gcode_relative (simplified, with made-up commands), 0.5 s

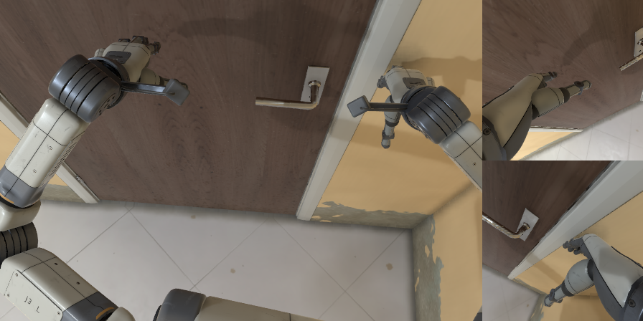R 511 -145 1107, 0 0 -100, 100 0 0, 96, tips 15 -12 123, 21 106 124, 4 106 125, -13 107 122, -28 104 102. L 461 264 1202, 0 0 -100, -100 0 0, 65, tips 79 -55 104, 25 -131 110, 4 -138 115, -15 -128 112, -32 -108 100. Camera 90 76 1886, 37 3 -93, 8 -100 0

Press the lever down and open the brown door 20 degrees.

T2 G91 G1 X0.0 Y0.0 Z0.0 A0.0 B0.0 C0.0 S13.0
T2 M100 (thumb) -9.3 -11.7 -7.1
T2 M100 (index) -2.3 32.5 13.9
T2 M100 (middle) 0.3 21.6 10.4
T2 M100 (ring) 0.6 10.9 5.8
T2 M100 (little) -2.0 2.6 1.6
